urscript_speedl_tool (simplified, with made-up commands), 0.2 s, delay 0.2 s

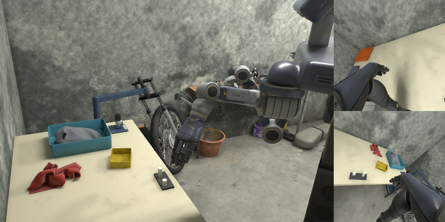R 206 544 1237, -8 99 -6, -97 -7 22, 96, tips 15 -12 123, 21 106 124, 4 106 125, -13 107 122, -28 104 102. L 73 552 906, -3 100 4, 54 -2 84, 96, tips 15 12 123, 21 -106 124, 4 -106 125, -13 -107 122, -28 -104 102. Base. Camera 1602, 1 39 92, 100 -3 0

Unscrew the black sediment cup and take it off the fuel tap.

right: speedl(in_tool([-0.005, -0.001, 0.000, 0.00, 0.00, 0.00]), a=5)
right: rq_move(0)
right: set_thumb([0.000, 0.000, 0.000])
right: set_index([0.000, 0.000, 0.000])
right: set_middle([0.000, 0.000, 0.000])
right: set_ring([0.000, 0.000, 0.000])
right: set_little([0.000, 0.000, 0.000])
left: speedl(in_tool([0.001, 0.005, -0.001, 0.00, 0.00, 0.00]), a=5)
left: rq_move(0)
left: set_thumb([0.000, 0.000, 0.000])
left: set_index([0.000, 0.000, 0.000])
left: set_middle([0.000, 0.000, 0.000])
left: set_ring([0.000, 0.000, 0.000])
left: set_little([0.000, 0.000, 0.000])
set_base([0.213, -0.209, 0.37])
